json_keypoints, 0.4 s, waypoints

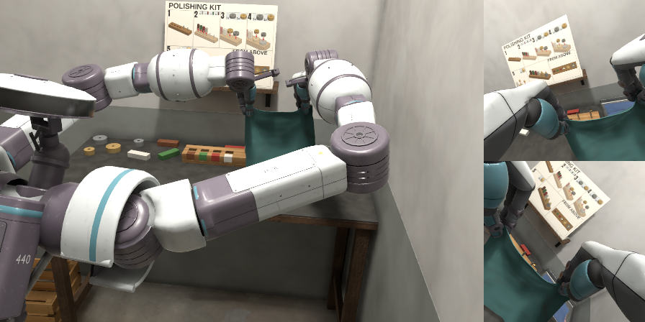R 893 -438 1107, 33 -7 -94, 85 45 26, 0, tips 20 49 154, 32 62 155, 6 62 155. L 817 -269 1105, 33 -10 -94, -85 -46 -25, 0, tips 19 -49 154, 25 -66 155, 6 -62 153. Base. Camera -561 -594 1582, 88 22 -43, 25 -97 3
{"right": {"points": [853.7, -429.8, 1220.6, 884.3, -442.3, 1104.8, 901.3, -433.2, 1110.1], "thumb": [19.9, 48.8, 153.6], "index": [31.9, 61.9, 154.8], "middle": [6.4, 61.9, 155.0]}, "left": {"points": [777.4, -257.3, 1217.4, 808.8, -273.5, 1102.2, 825.8, -264.3, 1107.3], "thumb": [18.6, -49.3, 153.6], "index": [25.4, -66.2, 155.4], "middle": [6.4, -61.7, 153.3]}, "base": [0.0, 0.0, 0.000]}

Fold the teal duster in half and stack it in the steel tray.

{"right": {"points": [856.5, -429.3, 1219.2, 886.7, -441.8, 1103.3, 903.7, -432.7, 1108.5], "thumb": [23.8, 72.4, 145.3], "index": [28.9, 46.2, 148.3], "middle": [6.5, 54.4, 151.2]}, "left": {"points": [779.9, -256.3, 1216.1, 810.8, -272.7, 1100.8, 828.1, -263.4, 1105.9], "thumb": [24.2, -73.5, 144.4], "index": [28.3, -46.5, 147.5], "middle": [6.7, -57.0, 150.7]}, "base": [98.4, 36.8, -0.119]}
